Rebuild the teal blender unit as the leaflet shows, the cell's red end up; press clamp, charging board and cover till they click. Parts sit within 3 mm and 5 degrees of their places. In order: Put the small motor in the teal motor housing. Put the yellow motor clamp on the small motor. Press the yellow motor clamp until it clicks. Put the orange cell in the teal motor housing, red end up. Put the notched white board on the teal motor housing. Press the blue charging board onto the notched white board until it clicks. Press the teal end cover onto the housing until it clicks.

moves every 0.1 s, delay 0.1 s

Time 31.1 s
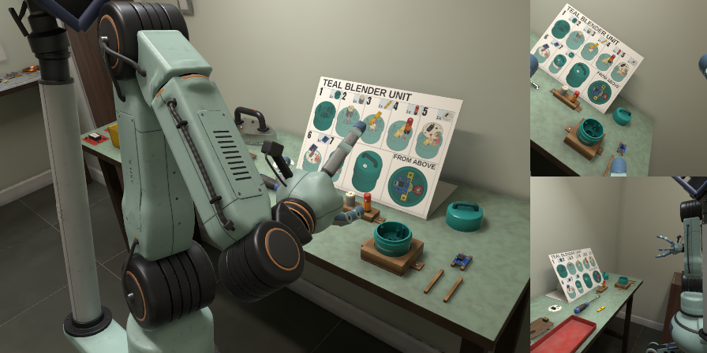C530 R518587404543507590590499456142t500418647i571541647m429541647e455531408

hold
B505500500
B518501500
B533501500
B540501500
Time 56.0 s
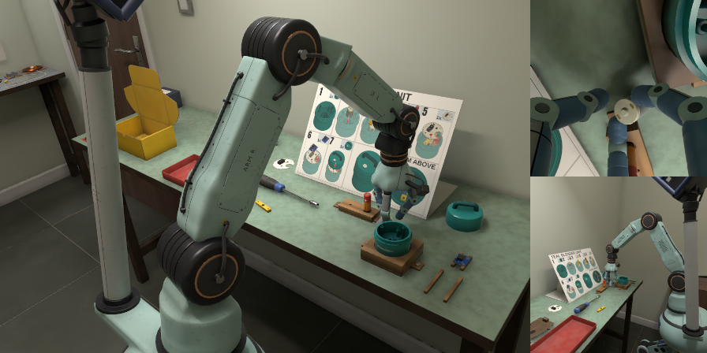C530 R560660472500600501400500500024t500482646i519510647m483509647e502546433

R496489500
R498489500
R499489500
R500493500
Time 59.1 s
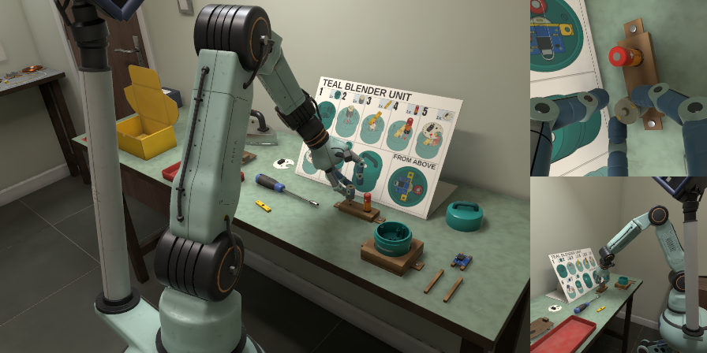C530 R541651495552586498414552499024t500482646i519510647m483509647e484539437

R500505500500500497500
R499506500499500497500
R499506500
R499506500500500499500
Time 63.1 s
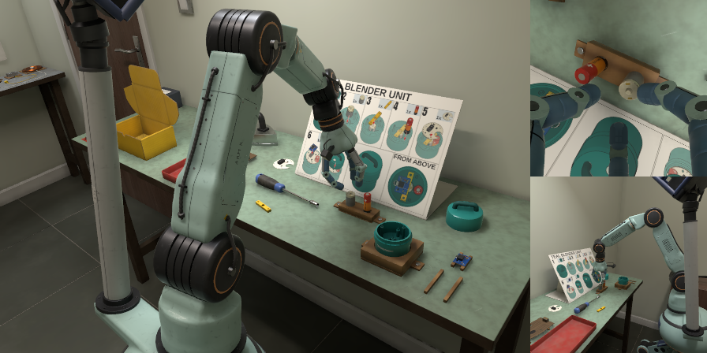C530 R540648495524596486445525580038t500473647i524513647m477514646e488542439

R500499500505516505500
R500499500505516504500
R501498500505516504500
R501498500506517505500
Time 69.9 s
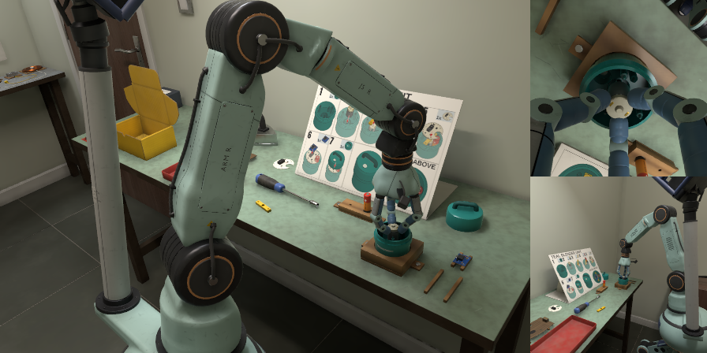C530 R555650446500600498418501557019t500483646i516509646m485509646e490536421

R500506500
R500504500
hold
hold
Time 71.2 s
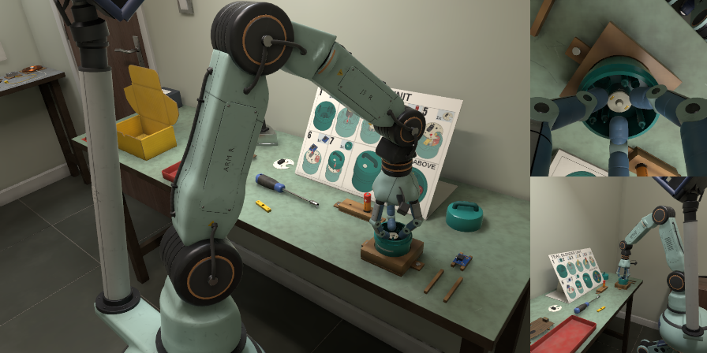C530 R555652446500600498418501557023t500481646i517510646m483510646e492537421

R500488500t500499500m499501500
R500483500
R500483500
R500487500t500499500
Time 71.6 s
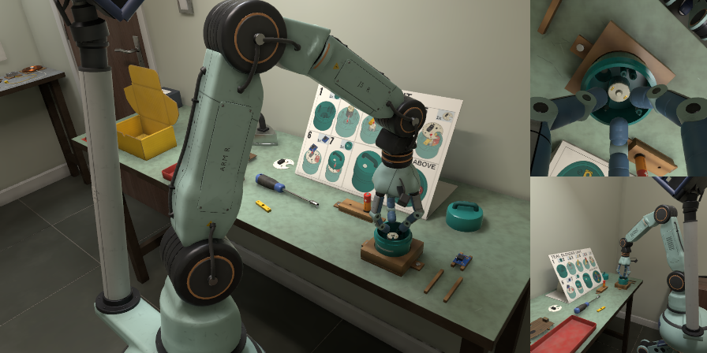C530 R555647446500600498418501557025t500480646i518510646m482511646e489535420

R500492500
hold
hold
hold
Rt500497501i503502501m497501501
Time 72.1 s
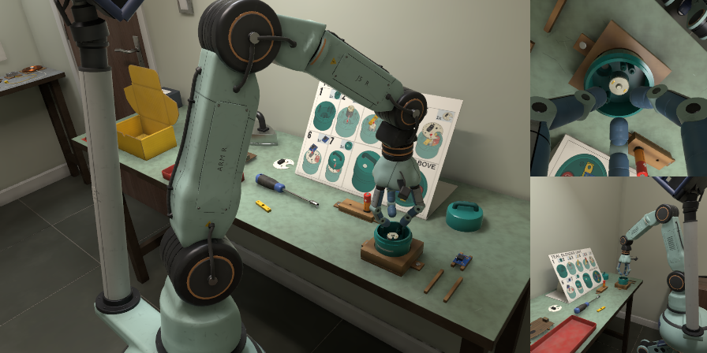C530 R555644446500600498418501557025t500479646i518510646m482511646e487535419

Rt500482505i516509505m485509505
Rt500464505i534520505m466519505
Rt500447500i546527500m454526500
Ri540523496m460523496
Rt500472494
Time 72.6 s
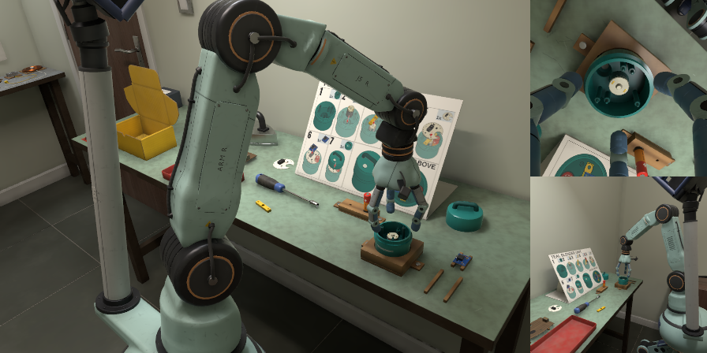C530 R555644446500600498418501557091t500446652i546526652m454526652e487535419

hold
Rt500495498
Ri501501499
hold
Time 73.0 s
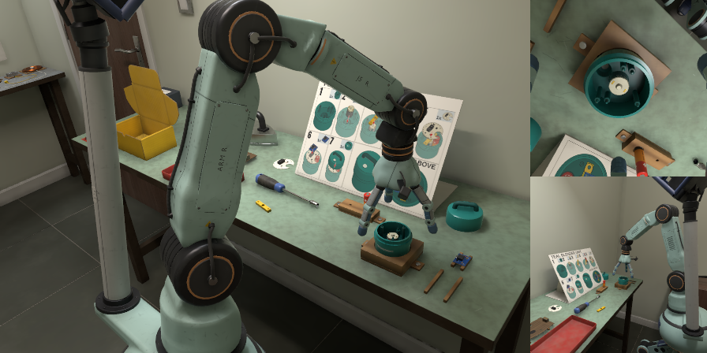C530 R555644446500600498418501557142t500418646i570540647m430541647e487535419

hold
R495495505t500513501i490494500m510494500
R488490510501499499500i490494500
R480486516502498497500t500512500i491495500
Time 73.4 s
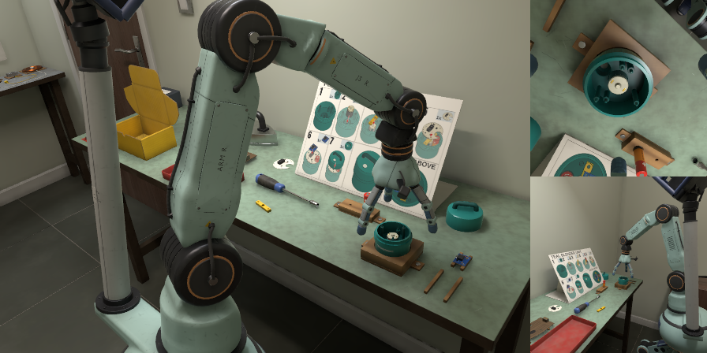C530 R554643447500600498418501557142t500420647i569540647m431540647e487534419

R474483521504498496500t500507499i492495499m508495499
R467483525506498494500t500505499i491495499m509495499
R462484527508498492500t500504500i491495500m509495500
R459488529509498493500t500505500i490494500m510494500
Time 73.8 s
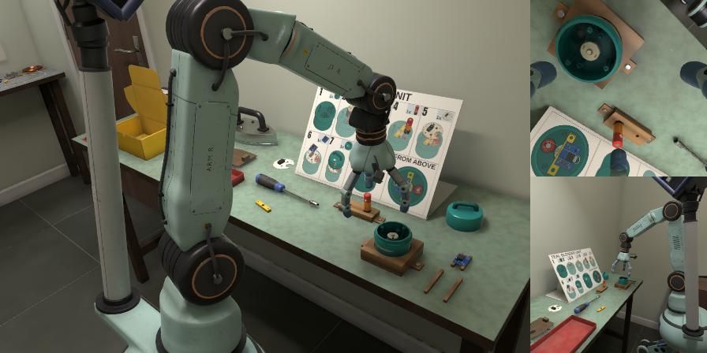C530 R543636456507600504416504555114t500434647i556532647m444532647e475531414

R459493529509498495500t500507500i489494500m511494500
R458498529508497497500t500508500i490494500m510494500
R458502528506497500500t500508500i490494499m510494499
R458505528504497502500t500508500i490494494m510494494
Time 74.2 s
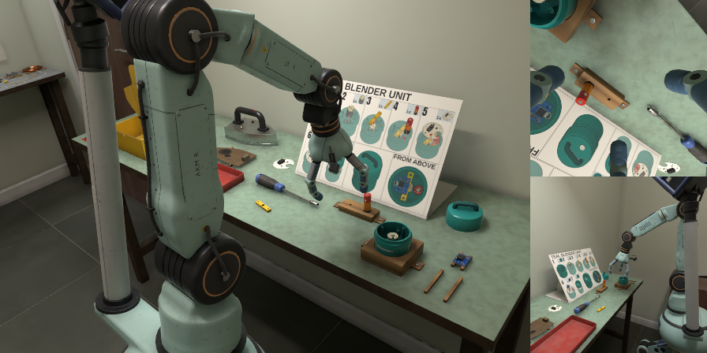C530 R526633470516597516415506552091t500441647i544525647m456525647e465529404

R459509529503497503500t500508500i490494491m510494491
R460513529502497504500t500509500i488493487m512493487
R460516529501497505500t500511496i490494491m510494491
R462518530498497505500t500512492i490495494m510495494
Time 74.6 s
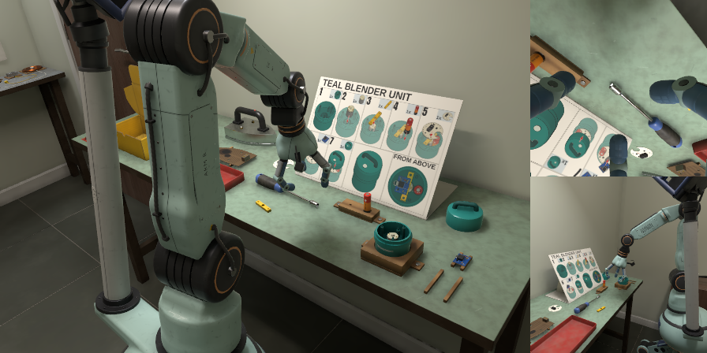C530 R508636482513597520413501549064t500451647i531518638m469518638e468529404

R464521530494498505500t500512488i491495498m509495498
R466526531491498506500t500512489i495497499m505497499
R470529531490497506500t500510493i496498500m504498500
R476530527491497504500t500508497
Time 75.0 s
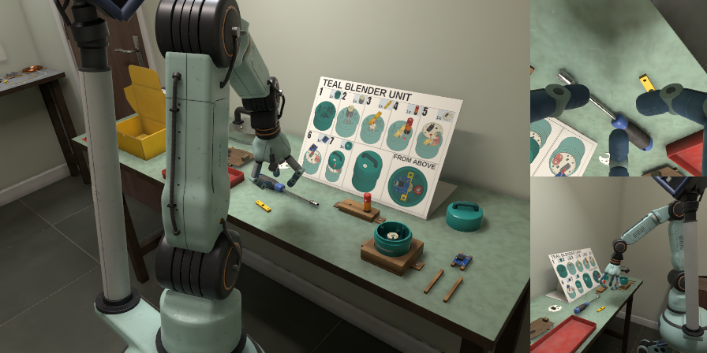C530 R492645495505599513411499546038t500467636i521512633m479512632e474532419

R481530523493498503500t500506499
R487527517495499502500t500505500
R492523511497499501500t500496502i499499500m501499500
R497516505t500503500i500499500m500499500
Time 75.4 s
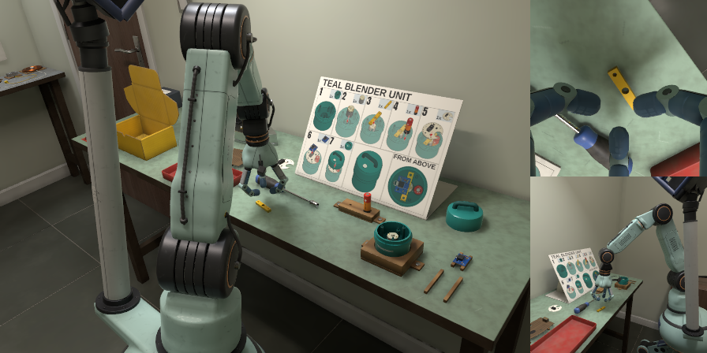C530 R484658505501600501410500543030t500475632i519511633m481511633e477539439

R499510502
Ri501500500
R500501500m500501500
hold
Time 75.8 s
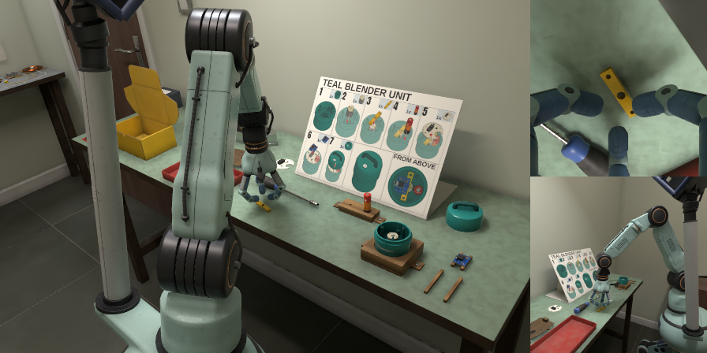C530 R483663507500600500410500543027t500478633i519510633m481510633e477541443

hold
R500503500
R500507500
R500511500
R500513500
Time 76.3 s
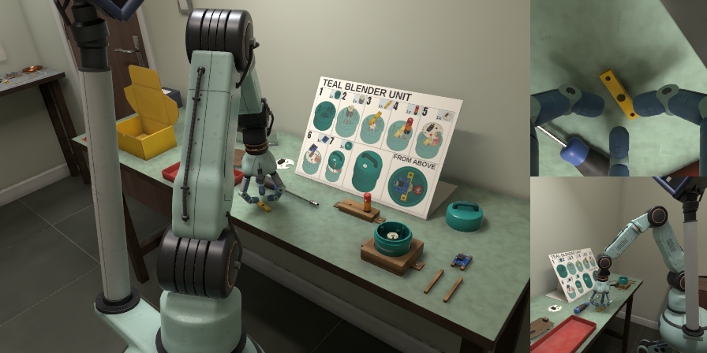C530 R483664507500600500410500543028t500478632i519511633m481511633e477542444

R500512500
R501509500
R500506500
R500504500
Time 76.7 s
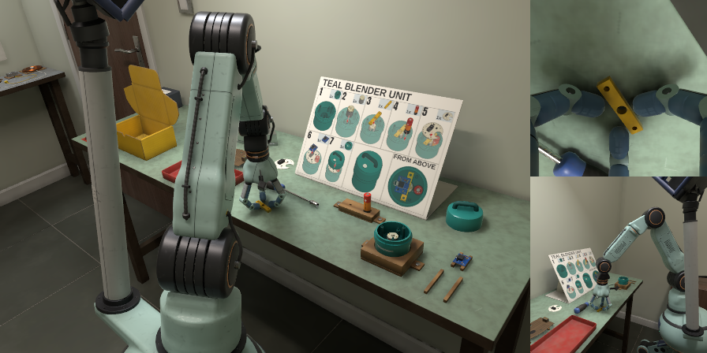C530 R483669507500600500410500543028t500478632i519511633m481511633e478544447

R500502500
hold
hold
Rt500505500i495498500m504497500
hold
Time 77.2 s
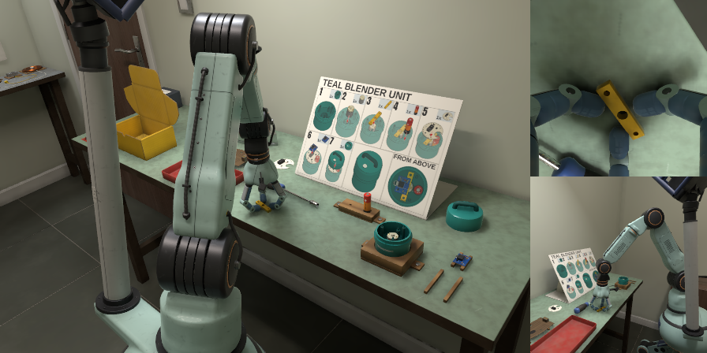C530 R483670507500600500410500543028t500478632i519511633m481511633e478544448

Ri495498500m504497500
Rt500504500i495497500m504497500
Ri500499500m505497500
R500501500t500499500
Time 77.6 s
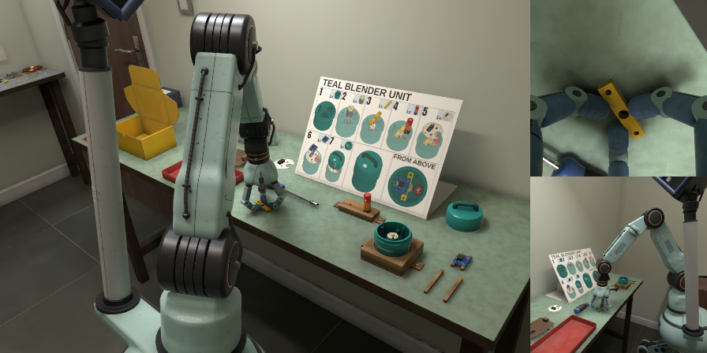C530 R483670507500600500410500543018t500483633i515509633m485508633e478544448

Rm505498499
Rm506498499
Rt500502499i496498498m503499498
R500501500t500505498i493497496m504498496
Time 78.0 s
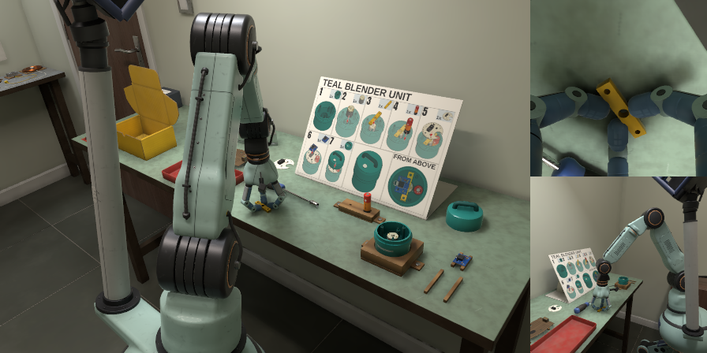C530 R483671507500600500410500543016t500483633i516508633m489506633e478544448

hold
Rm504499497
hold
R500501500
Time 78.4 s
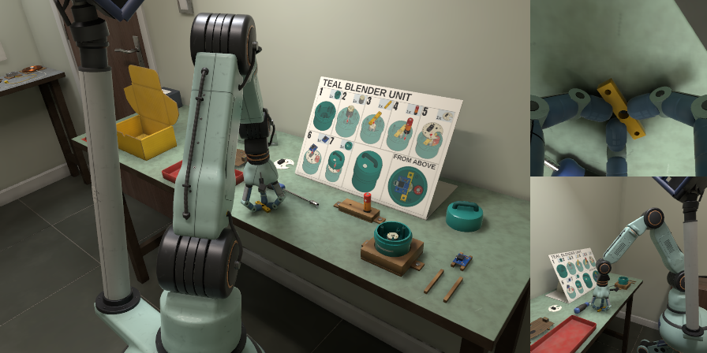C530 R483671507500600500410500543013t500486632i515508632m489504631e478544448

hold
Ri495497498
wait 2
R500494500500502500500
R500487500500505501500
R502484498500512501500
R504483496501519500500
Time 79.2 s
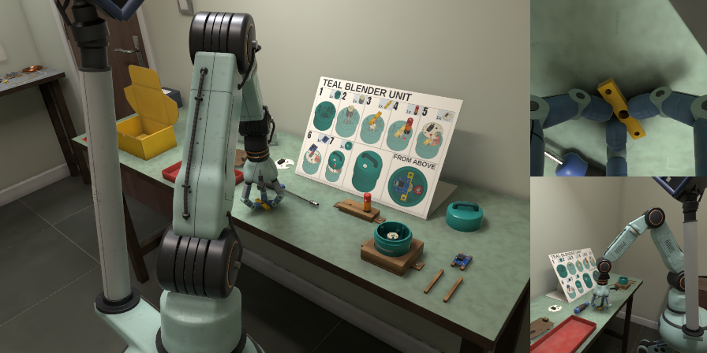C530 R483668507500600500411500546012t500486632i515508633m489504631e478543446

R507481494502524500500
R511480491503528500500
R514481489505531500500
R515483487506531500500
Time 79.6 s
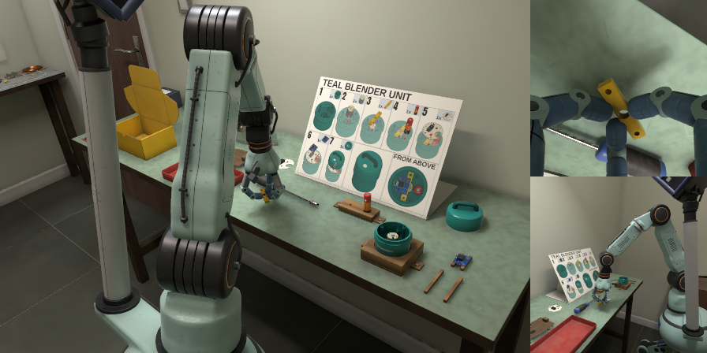C530 R486660504500600504432497574012t500486632i515508633m489504631e478539438

R516485487506530501500
R517486487506530501500i494497497
R517487486506530501500
R517488485506529501500
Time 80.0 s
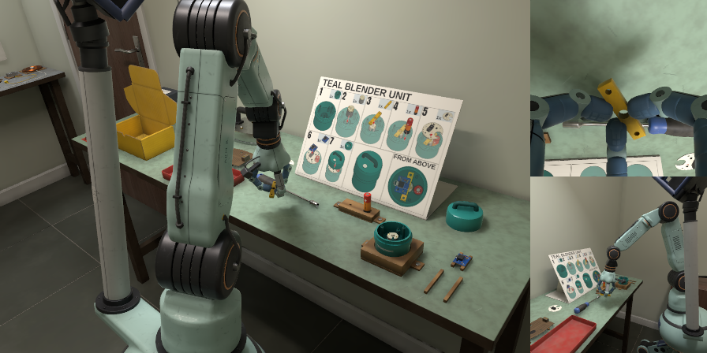C530 R493653499503599513474489596012t500486632i515508633m489504631e477534427

R518488485506530501500
R518488485506530502500m504501498
R518489485506530503500
R519490485505530503500
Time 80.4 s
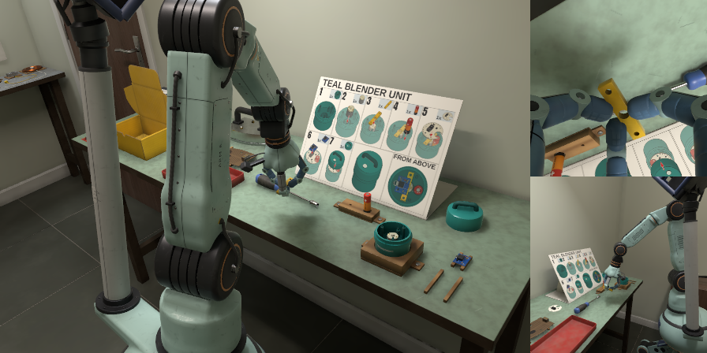C530 R501648492508598520519479596012t500486632i515508633m489504631e474531416

R519491485504530504500
R519491485504530504500
R520491484503530504500
R520491484502531505500
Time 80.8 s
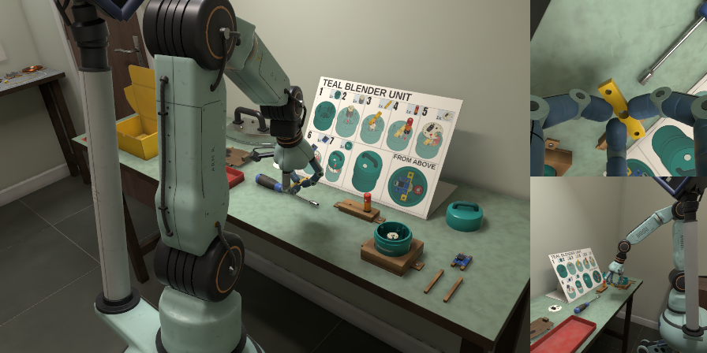C530 R509643486512597522560475576012t500486632i515508633m489504631e471530410

R520492485502530505500
R520493485503530505500
R519494484503530505500
R519494484503530504500
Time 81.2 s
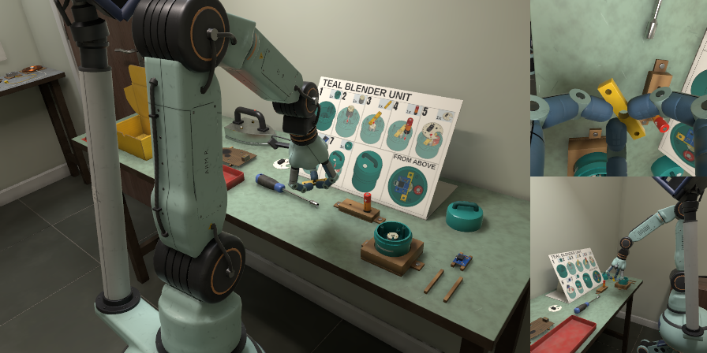C530 R518640478514597521590479539012t500486632i515508633m489504631e469529407

R520495484502530504500
R520496483502530505500
R520496484502530505500
R521497484502530505500
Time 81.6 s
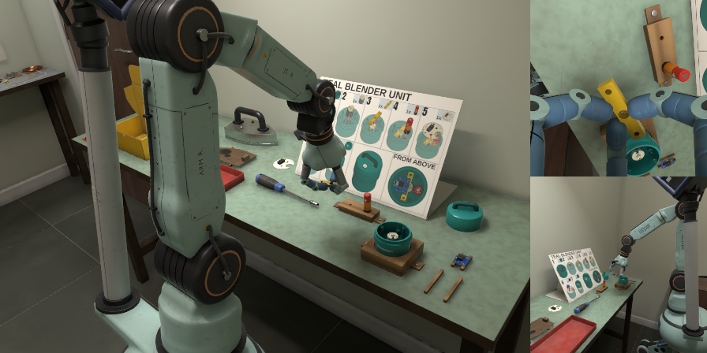C530 R526638471516597518599485493012t500486632i515508633m489504631e467529407

R521498484501530506500
R521499484500530507500
R521501484499530507500
R520503484499530507500
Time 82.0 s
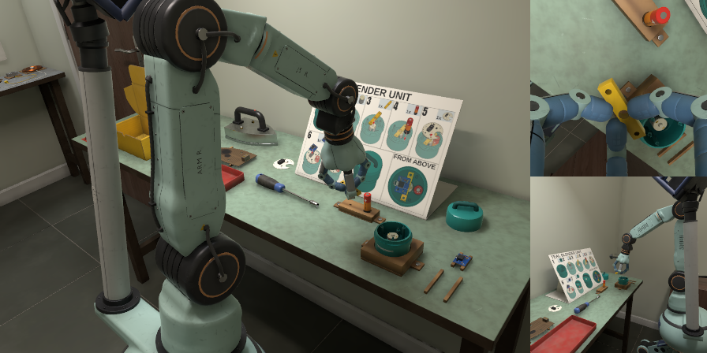C530 R535637464513598513586495449012t500486632i515508633m489504631e469529410

R519504485498530507500
R520506485498530507500
R520508485498530507500i495496496
R519510485498530506500
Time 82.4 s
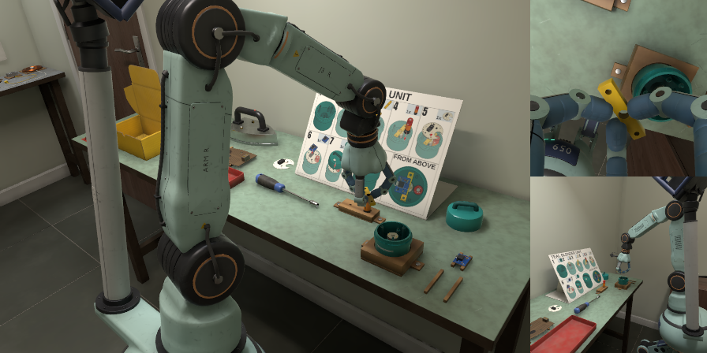C530 R543638456507600507555502416012t500486632i515508633m489504631e475531414

R517513486498530505500
R516514488498529505500
R512515491498525504500i495498498m504500498
R509515493498522502500
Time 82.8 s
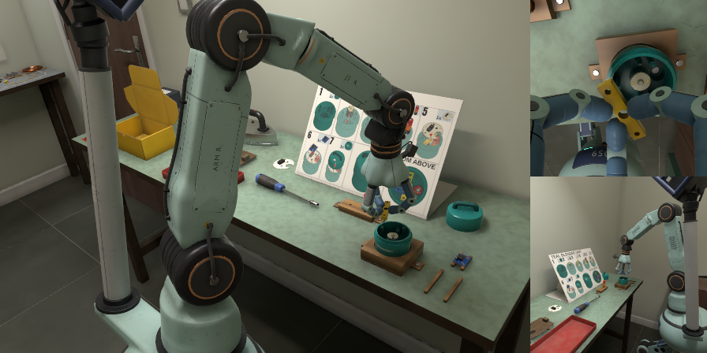C530 R551644450499600503512503401012t500486632i515508632m490504631e485534418

R506512495499517501500
R503510497499513501500
R501508499500509500500i495497497
R501505500500506499500
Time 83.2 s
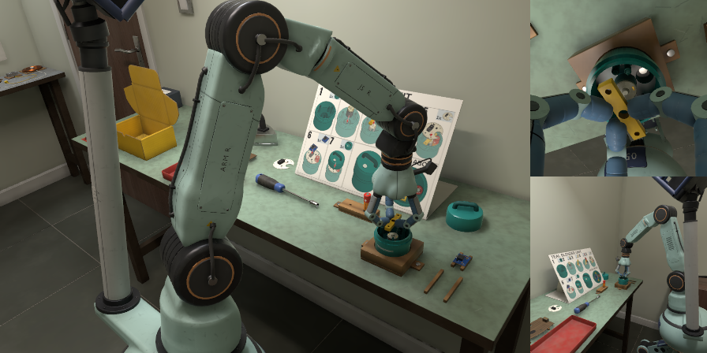C530 R554649448497600502484501401012t500486632i515508632m490504631e490536420

hold
hold
hold
R499501500
R499503499501500501500
